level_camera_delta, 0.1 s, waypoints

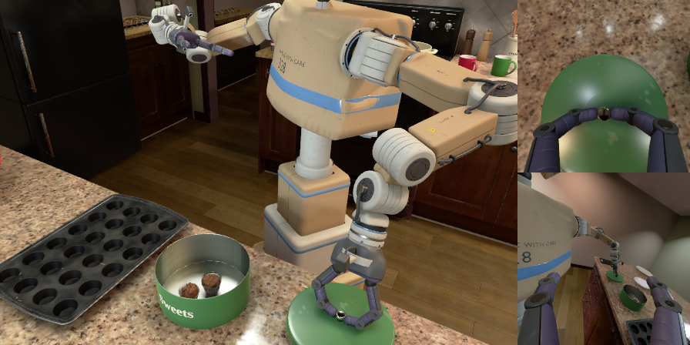R -136 255 1125, 67 7 -74, -70 -29 -66, 126, tips 0 -74 146, 0 74 147. L 142 573 488, -26 90 -34, -80 0 60, 14, tips 0 16 129, 0 -15 130. Camera 616, 0 49 87, 100 0 0

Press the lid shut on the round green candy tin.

R500500500 L478461510501499500486t500493497i500512494
